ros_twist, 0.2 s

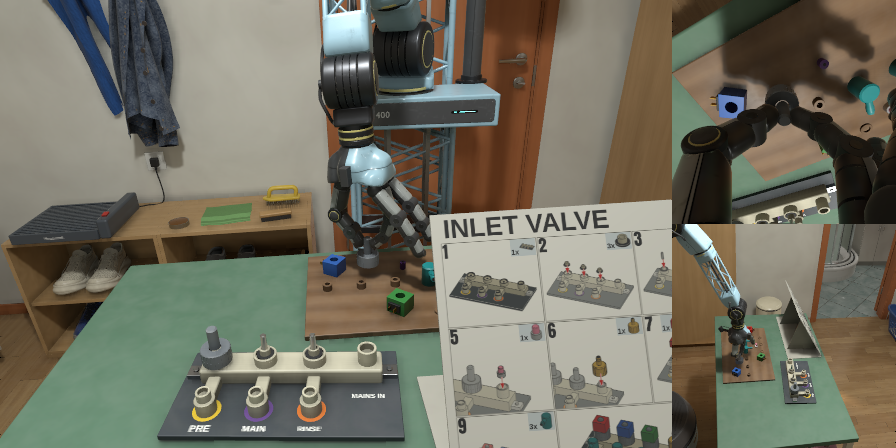R 598 -91 91, 2 7 -100, 36 93 7, 9, tips 0 -17 175, 30 108 169, 0 15 178, -30 106 171. Base. Camera 1335 -63 458, -90 -10 -42, -9 99 -6

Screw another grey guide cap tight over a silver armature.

twist: {linear: {x: 0.191, y: -0.098, z: 0.061}, angular: {x: -0.01, y: 0.00, z: 1.05}}
gripper: {position: 0.000}
thumb: {thumb_x: 0.000, thumb_y: 0.000, thumb_z: 0.000}
index: {index_x: 0.000, index_y: -0.026, index_z: 0.016}
middle: {middle_x: 0.000, middle_y: 0.000, middle_z: 0.000}
ring: {ring_x: 0.000, ring_y: -0.021, ring_z: 0.013}
cmd_vel: {linear: {x: 0.000, y: 0.000}, angular: {z: 0.00}}
